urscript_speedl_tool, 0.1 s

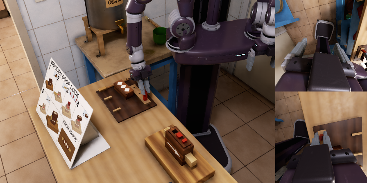R -4 929 1016, 20 91 -37, -87 0 -49, 17. L 481 737 942, 0 100 0, -99 0 -15, 94. Base. Camera 1012, -3 67 74, 100 5 0

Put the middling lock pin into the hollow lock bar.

speedl(in_tool([0.062, 0.006, -0.047, 0.00, 0.00, 0.00]), a=5) # right
rq_move(255) # right
speedl(in_tool([0.000, 0.000, 0.000, 0.00, 0.00, 0.00]), a=5) # left
rq_move(0) # left
set_base([0.000, 0.000, 0.00])
